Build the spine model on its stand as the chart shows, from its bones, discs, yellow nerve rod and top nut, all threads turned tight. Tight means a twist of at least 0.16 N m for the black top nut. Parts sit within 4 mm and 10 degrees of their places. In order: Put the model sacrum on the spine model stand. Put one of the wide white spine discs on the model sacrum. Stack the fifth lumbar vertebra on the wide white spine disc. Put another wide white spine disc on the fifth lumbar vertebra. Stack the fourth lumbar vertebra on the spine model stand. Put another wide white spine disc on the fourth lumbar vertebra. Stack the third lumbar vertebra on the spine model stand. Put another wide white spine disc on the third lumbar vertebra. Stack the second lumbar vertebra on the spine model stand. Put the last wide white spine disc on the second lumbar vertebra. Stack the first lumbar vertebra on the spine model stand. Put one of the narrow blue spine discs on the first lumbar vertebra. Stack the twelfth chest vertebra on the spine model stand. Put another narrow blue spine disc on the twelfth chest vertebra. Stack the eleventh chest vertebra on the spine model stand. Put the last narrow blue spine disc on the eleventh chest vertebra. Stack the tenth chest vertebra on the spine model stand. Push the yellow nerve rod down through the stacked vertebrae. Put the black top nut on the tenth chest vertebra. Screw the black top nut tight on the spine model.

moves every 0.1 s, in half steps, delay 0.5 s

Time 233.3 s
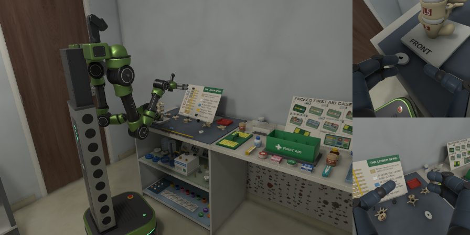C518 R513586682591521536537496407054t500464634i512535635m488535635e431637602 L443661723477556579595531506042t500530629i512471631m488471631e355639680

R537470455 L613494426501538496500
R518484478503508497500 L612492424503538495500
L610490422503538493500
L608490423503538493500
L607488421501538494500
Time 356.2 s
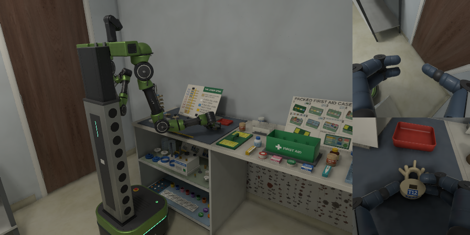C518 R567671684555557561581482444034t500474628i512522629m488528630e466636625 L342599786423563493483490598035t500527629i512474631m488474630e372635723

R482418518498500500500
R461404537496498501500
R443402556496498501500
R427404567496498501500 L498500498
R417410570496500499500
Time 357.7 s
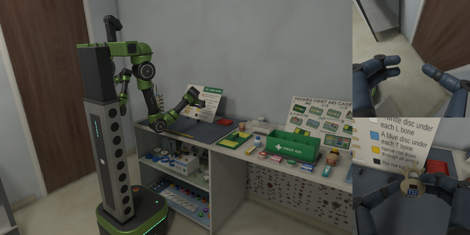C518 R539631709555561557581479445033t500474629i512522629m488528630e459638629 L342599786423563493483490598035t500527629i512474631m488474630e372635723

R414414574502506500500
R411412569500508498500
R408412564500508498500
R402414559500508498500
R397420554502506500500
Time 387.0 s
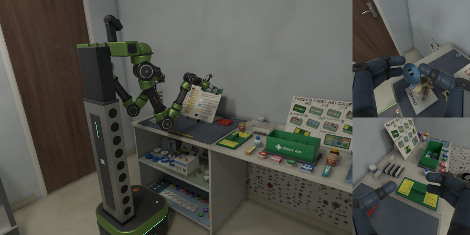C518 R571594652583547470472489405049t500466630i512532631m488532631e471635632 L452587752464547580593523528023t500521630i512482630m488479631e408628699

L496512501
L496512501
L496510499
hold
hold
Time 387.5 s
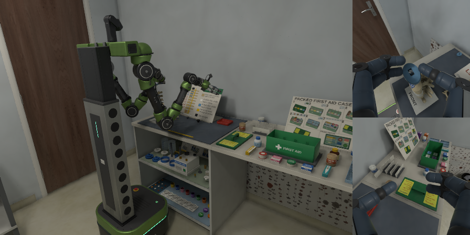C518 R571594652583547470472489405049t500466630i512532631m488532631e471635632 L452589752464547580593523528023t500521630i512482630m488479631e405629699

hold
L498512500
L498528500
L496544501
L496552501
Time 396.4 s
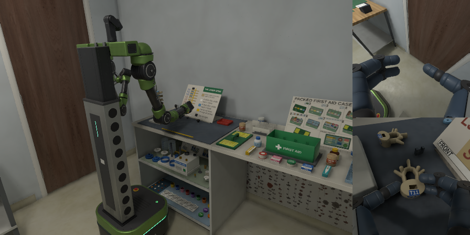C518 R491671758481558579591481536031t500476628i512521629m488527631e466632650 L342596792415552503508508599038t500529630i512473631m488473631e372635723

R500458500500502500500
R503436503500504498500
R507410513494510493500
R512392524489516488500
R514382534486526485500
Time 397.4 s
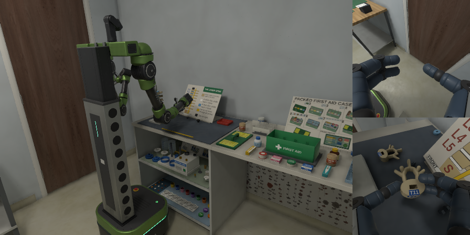C518 R492655761488561578593479531030t500476629i512520629m488527631e466631652 L342596791415552503508508599038t500529630i512473631m488473631e372635723

R492376530495546489500
R483378526493546489500
R465380516496544493500
R446386506497544497500
R426396490502542500500
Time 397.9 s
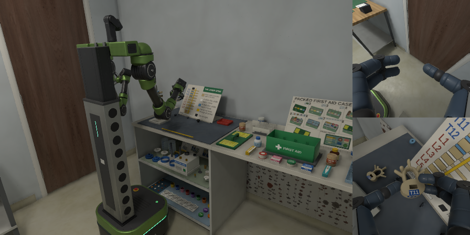C518 R495630769517569571595470507030t500476629i512520629m488527631e467627662 L342596792415552503508508599038t500529630i512473631m488473631e372635723

R413404476505540503500
R406414464509536504500
R404422454513534505500t500504499m500492497
R404428446517534504500
R405432439521532503500
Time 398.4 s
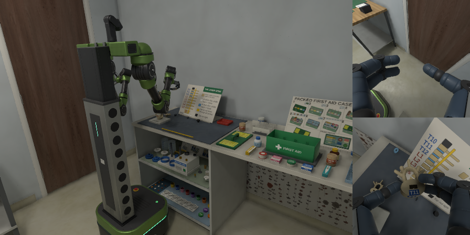C518 R490605773542569559591464478030t500476629i512520629m488527631e464620675 L342596792415552503508508599038t500529630i512473631m488473631e372635723

R406440429525532503500
R413452423527532502500
R429476428525528503500
R450498439521522502500
R470512459
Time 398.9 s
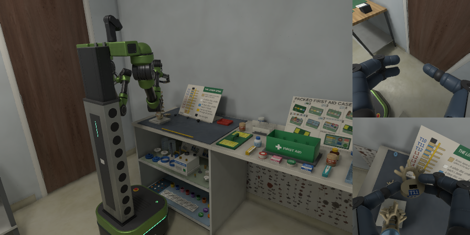C518 R471588765554566552582469452031t500476629i512520629m488527631e452618681 L342596792415552503508508599038t500529630i512473631m488473631e372635723

R487516478
R496512491502502500500
hold
hold
hold
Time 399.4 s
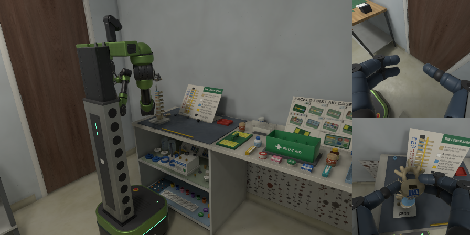C518 R455582752563558551571481433031t500476629i512520629m488527631e438622675 L342596791415552503508508599038t500529630i512473631m488473631e372635723

hold
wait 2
R501498496
hold
hold
R501500496
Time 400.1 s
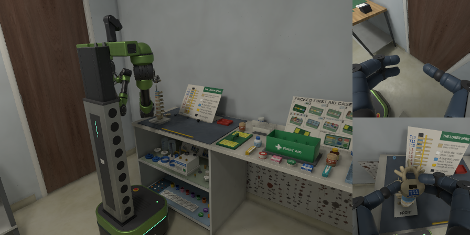C518 R454584750564557550570481431031t500476629i512520629m488527631e437625671 L342596792415552503508508599038t500529630i512473631m488473631e372635723

R502504498501500496500
R502506498503502495500
R500508498
R499508496
R499510496
R499510496
R502512498
R502514498
R501514496
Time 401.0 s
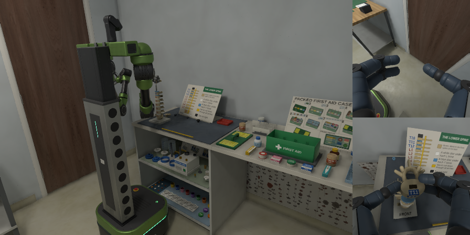C518 R454585750566556551570481431031t500476629i512520629m488527631e437626669 L342596792415552503508508599038t500529630i512473631m488473631e372635723

R499514496
R499512496
R500512498
R499510496
R501508496
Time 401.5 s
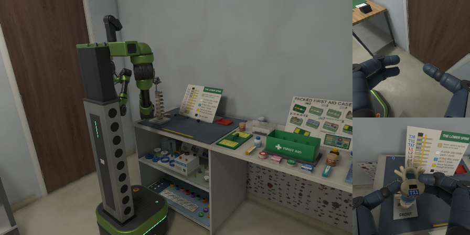C518 R454587750566555551569481431031t500476629i512520629m488527631e437627667 L342596792415552503508508599038t500529630i512473631m488473631e372635723

hold
hold
hold
R499512496
R499524496
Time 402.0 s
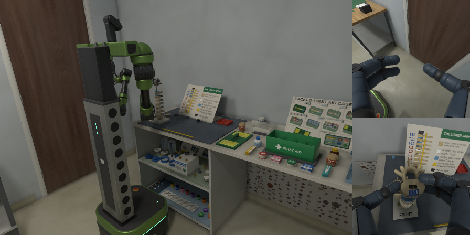C518 R454590750566555551569481431031t500475629i512520629m488527631e438628664 L342596792415552503508508599038t500529630i512473631m488473631e372635723

R499538496
R499542496
R499540496
R501534496
R501524496
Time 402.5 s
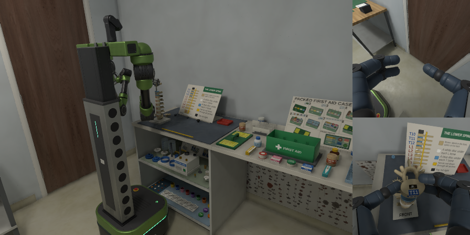C518 R454591750566556551569481431031t500475629i512520629m488527631e438629663 L342596792415552503508508599038t500529630i512473631m488473631e372635723

R499516496
hold
hold
hold
hold
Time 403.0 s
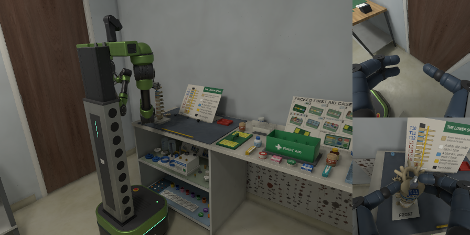C518 R454599750566556550569481430031t500475629i512520629m488527631e439632657 L342596792415552503508508599038t500529630i512473631m488473631e372635723

Rt500502499m500496498
Rt500499500m500499500
Rt500498500i500502500m500501500
Rt500497500i500503500m500503500
Rt500497500i500505500m500504500
Rt500494500i500509501m500506502
R502498498i500508501m500503500
Rt500497500i500506501m500501499
hold
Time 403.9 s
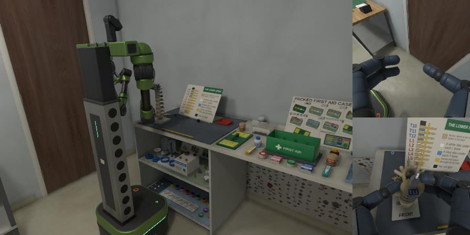C518 R454602750566556551569481431032t500474630i512520629m488527631e439633655 L342596792415552503508508599038t500529630i512473631m488473631e372635723

Ri500502501m500499499
hold
hold
R497496495
R492490492
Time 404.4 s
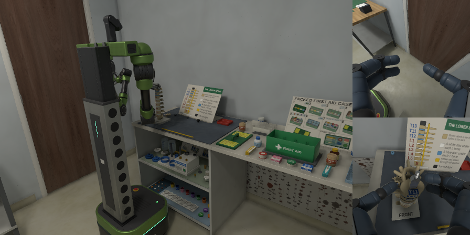C518 R454601750566556551569481431045t500468630i512529630m488532632e439633655 L342596792415552503508508599038t500529630i512473631m488473631e372635723

R482476482
R471458470
R479436462504504501500
R508418461513510501500
R546416465517518502500
R583428469519522504500
R606454470515526503500
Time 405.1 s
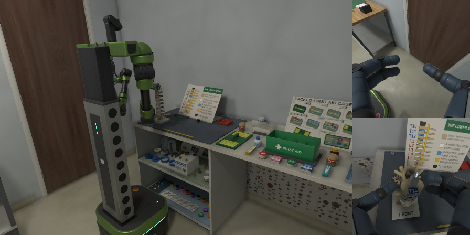C518 R453600749566555551569481431046t500468630i512531631m488531631e439632655 L342596792415552503508508599038t500529630i512473631m488473631e372635723

R620486467508528500500
R619514465502528498500
R616534462496526499500
R614544460494526499500
R614550460492526500500
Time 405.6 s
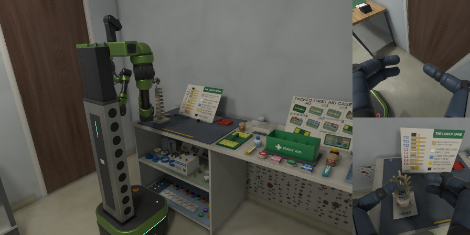C518 R457585743569552550564488424046t500468630i512531631m488531631e437630661 L342596792415552503508508599038t500529630i512473631m488473631e372635723

R616550460494526499500
R618546457494524499500
R609538455496522499500
R595528456498520500500
R570518464500514500500
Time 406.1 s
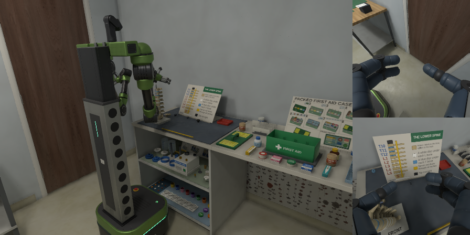C518 R481588736577552537548489413046t500468630i512531631m488531631e446632658 L342596792415552503508508599038t500529630i512473631m488473631e372635723

R540508477
hold
hold
hold
hold
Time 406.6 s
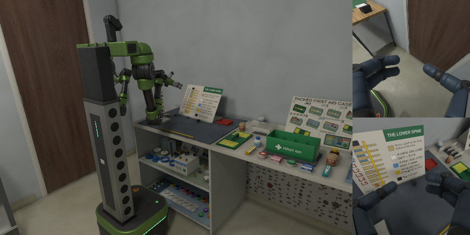C518 R505597727582553521533485407046t500468630i512531631m488531631e452634650 L342596792415552503508508599038t500529630i512473631m488473631e372635723

R500504498 L499502496
R500516498e500516500 L499516496e500516500
R500534498e500534500 L499534496e500534500
R500552498e499550496 L500552498e500550498
R500562498e498556492 L500562498e498556492
R500562498e498556492 L502560498e499556494
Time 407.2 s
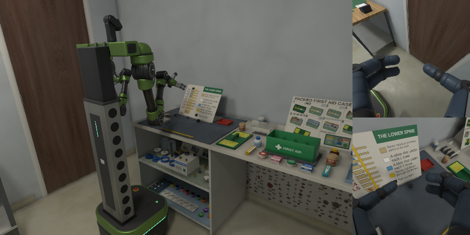C518 R510598724583553518530485406046t500468630i512531631m488531631e454635648 L342596792415552503508508599038t500529630i512473631m488473631e372635723

R499556496e499554496 L501556496e500554498
R499546496e501552504 L499546496e503552505
R499532496e505544513 L500532498e505544513
R502516498
hold
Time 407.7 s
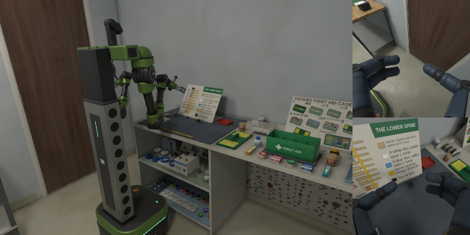C518 R510604724583553518530485406046t500468630i512531631m488531631e453642647 L342603791415552503508508599038t500529630i512473631m488473631e372642722

hold
hold
L521506503500510500500t500499500i500501500
L544512515498522502500t500498500m500501500
R500500498 L571518525498534502500
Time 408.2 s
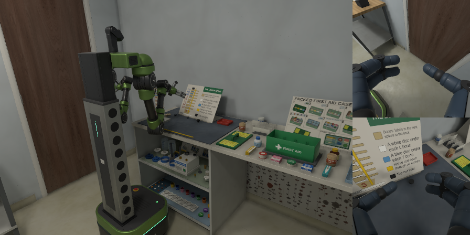C518 R510615724583553518530485406046t500468630i512531631m488531631e454651648 L342613791415552503508508599038t500529630i512473631m488473631e372651723

L589522529498542502500
L602524533497546503500
L605526532497548503500
L608526533497548503500
L610526533497548503500
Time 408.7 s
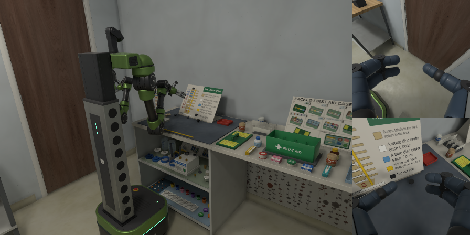C518 R510615724583553518530485406046t500468630i512531631m488531631e454652648 L345614793415552507513508599037t500528630i512474631m488473631e373652722

L612526532497548503500
L612526532497550503500
L612528532496550501500
L611528531498550502500
L609528531498548502500
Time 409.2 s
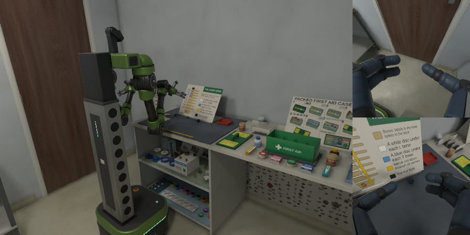C518 R510615724583553518530485406046t500468630i512531631m488531631e454652648 L365619800419550532543511590036t500527630i512474631m488474631e375653716

L609528531500548502500
L609530531500550500500
L609532531500550500500
L607532531502550500500
L607534531502550500500
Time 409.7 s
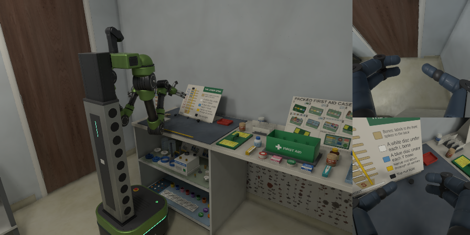C518 R510615724583553518530485406046t500468630i512531631m488531631e454652648 L387624807432549554568515572036t500527630i512474631m488474631e376654713

L609534531502550500500
L612536532502550500500
L614536532502550500500
L616538534502550500500
L620538533502550500500
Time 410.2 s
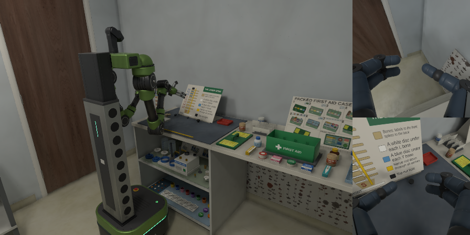C518 R510615724583553518530485406046t500468630i512531631m488531631e454652648 L413632815457548576590517541036t500527630i512474631m488474631e377654712

L621536530502548502500
L623534528501548504500
L623532526501548504500
L624530522501548504500
L625528519501550506500
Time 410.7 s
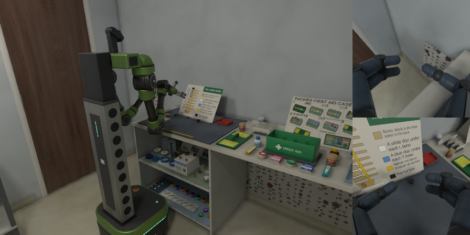C518 R510615724583553518530485406046t500468630i512531631m488531631e454652648 L437640822485547587598517508036t500527630i512474631m488474631e380653715

L628524514501550506500
L627522511501550506500
L629522508501548504500
L625524507500546502500
L606530507500538500500
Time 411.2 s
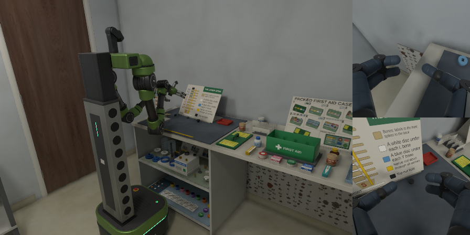C518 R510615724583553518530485406046t500468630i512531631m488531631e454652648 L464648828514547587595520475036t500527630i512474631m488474631e387649723

L580534509500530500500
L547526508
hold
hold
hold
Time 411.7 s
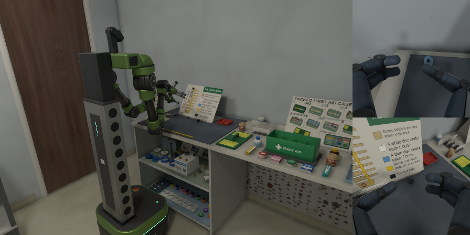C518 R510615724583553518530485406046t500468630i512531631m488531631e454652648 L491653830540547578580524445036t500527630i512474631m488474631e398642734

hold
hold
L504516509502504500500
L508534519502508500500
L512548524
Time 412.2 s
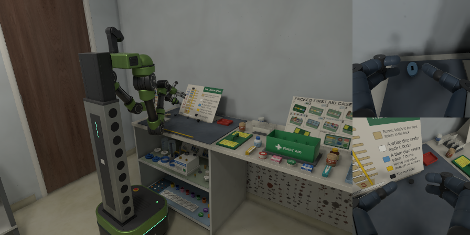C518 R510615724583553518530485406046t500468630i512531631m488531631e454652648 L502658831550547572572524435036t500527630i512474631m488474631e403636739

L514552526500506500500
L515546521
L512540518
L509528512
L506518507
L503508503
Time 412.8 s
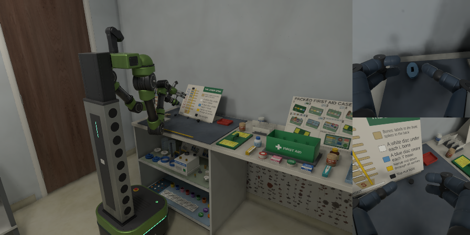C518 R510615724583553518530485406046t500468630i512531631m488531631e454652648 L503662833552547571570524433036t500527630i512474631m488474631e404634741

hold
Lt500501500
hold
L498502498
hold
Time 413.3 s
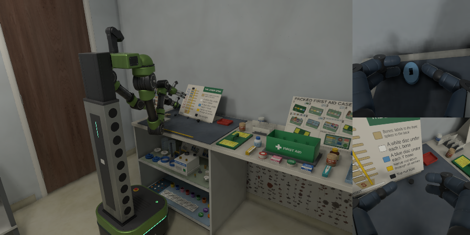C518 R510615724583553518530485406046t500468630i512531631m488531631e454652648 L506671838553547570569524432036t500527630i512474631m488474631e408629746

Lt500492501i500509500m500506500
Lt500490501i500510500
Lt500495500i500505500
Lt500496500i500505500m500506500
Lt500498498i500500499m500502499
Lt500496497i500502498m500503498
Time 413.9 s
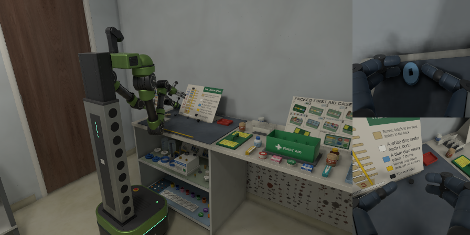C518 R510615724583553518530485406046t500468630i512531631m488531631e454652648 L507671838554547570569524432035t500526629i512474631m488474631e408629746

Lt500494496i500502498m500504497
hold
Lt500496498i500502499m500506498
hold
Lt500497499i500501500
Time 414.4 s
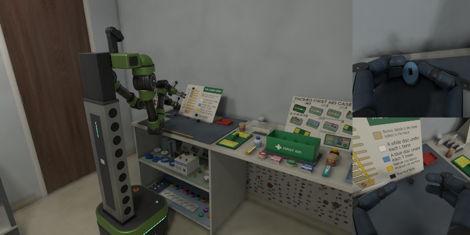C518 R510615724583553518530485406046t500468630i512531631m488531631e454652648 L507672838553547570569524432022t500520630i512483631m488479631e408629746

hold
hold
R515500476500508500500 L500492498
R533500454500514500500 L500480498
R553500427500522500500 L498454498t500497499
R568500409500528500500 L493428497502498500500t500499500i500499501m500504498
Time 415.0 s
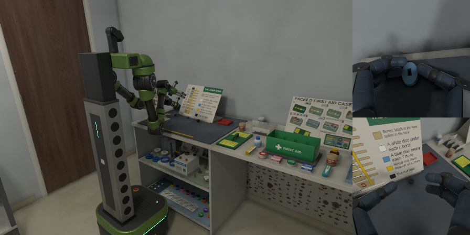C518 R510615724583553518530485406046t500468630i512531631m488531631e454652648 L507672838553547570569524432019t500518628i512485629m488478631e408629746

R576500399500532500500 L474412495504492499500t500499501i500498501
R579502396500534500500 L454408494503484497500
R579502394498534500500 L432412489505478497500m500504499
R579502394498534500500 L417418486507474494500t500497498
R577500395498534500500 L407420480509472494500t500496498i500501500
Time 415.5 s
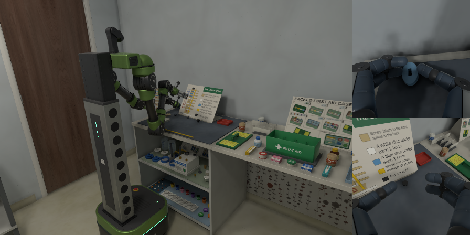C518 R515615718584553513524485404046t500468630i512531631m488531631e454652646 L507669838553547570569524432019t500518628i512485629m488478631e408629746

R577500393500534500500 L402420475508470492500
R574500389500534500500 L401418471508470492500t500496498m500506498
R569500388500534498500 L403418468507472494500t500496498i500501499
R567498387500534498500 L404416466507472496500i500501499
R565496385500532498500 L404414466505472497500t500495498i500502499m500507497
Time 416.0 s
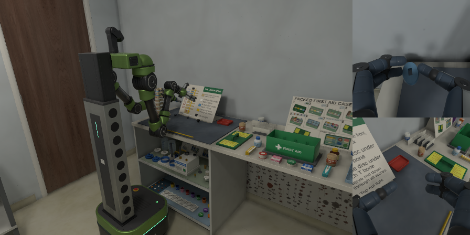C518 R533616694584554491499485401046t500468630i512531631m488531631e457653641 L495650837545544578577525442020t500519630i512484630m488479631e402637740

R563496386500532498500 L406414464506472499500
R562496384500532498500 L405416462506472499500
R562496384500532498500 L406420457508470498500
R561496386500532498500 L404424454510468498500
R555498398500528500500 L405428449513468495500
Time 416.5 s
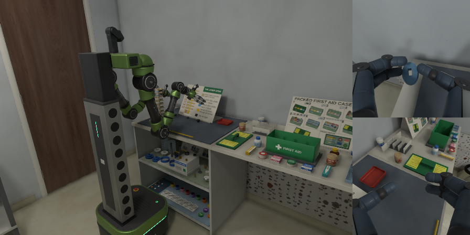C518 R548616671579554471475485404046t500468630i512531631m488531631e461653637 L474633831530538588588524460019t500518629i512485629m488479631e392645730

R546498414500524500500 L404428446515468493500
R531498444 L404430446515470493500
L404432446513472493500
L413440452509476494500
L428450461505480497500
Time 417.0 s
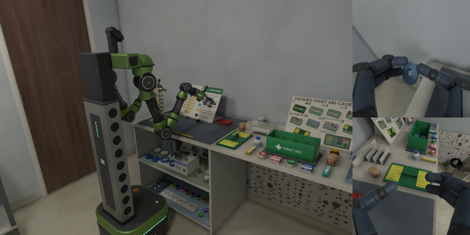C518 R561615647571553454454485412046t500468630i512531631m488531631e467653634 L454616823512533594595523480018t500518629i512486629m488479631e388649724

L454466476
L477482487502492500500
Lt500498500i500499501m500506498
Lt500499500i500498501m500505498
R498498498
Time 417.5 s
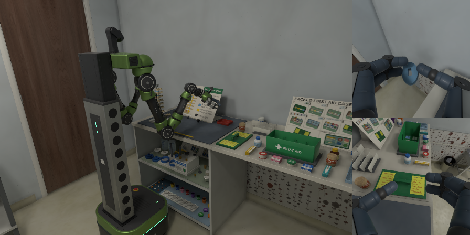C518 R566615637567553448447485416046t500468630i512531631m488531631e471652632 L434602812495524597598519501018t500518629i512486629m488479631e383652718

hold
hold
R498498498500502500500
R496498501
hold
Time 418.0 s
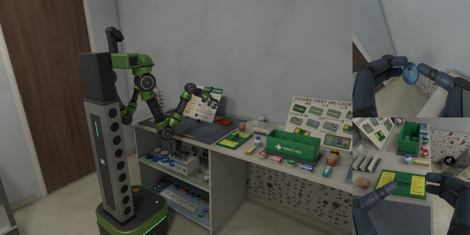C518 R566615637567553448447485416046t500468630i512531631m488531631e471652632 L430599810490523597598519505019t500518630i512486629m488479631e383652717

hold
hold
hold
R498496498 L498496498
R498488498e500490500 L498490498e498490500
R498476498e498478500 L498478498e498478498
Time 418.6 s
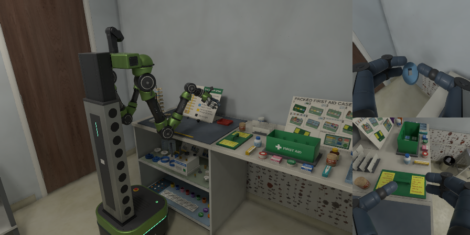C518 R566615638567553448447485417046t500468630i512531631m488531631e471652632 L430599810490523597598519505020t500519630i512485629m488479631e383652717

R498464498e498464498 L498464498e498464498
R498452498e500454500 L498452498e500454500
R498440498e505446503 L498440498e503446505
R498432498e509442504 L498432498e508442508
R498432500e509442504 L498434500e506442509
R498438500e505444503 L498438500e503444505
R498442498e502444502 L498442498e500444502
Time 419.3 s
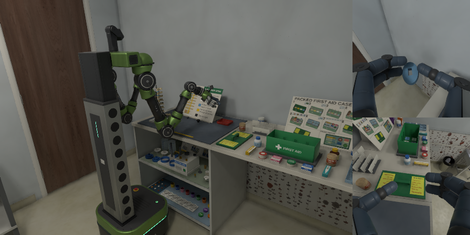C518 R565612638567553448447485417046t500468630i512531631m488531631e471649632 L430596810490523597598519505020t500519630i512485629m488479631e383649717

R498444498e500444500 L498444498e500444500
R498442498e500444500 L498442498e500444500
R498442498e500444500 L498442498e500444500
R498446498e498446498 L498446498e498444498
R498446498e498446498 L498446498e498446498
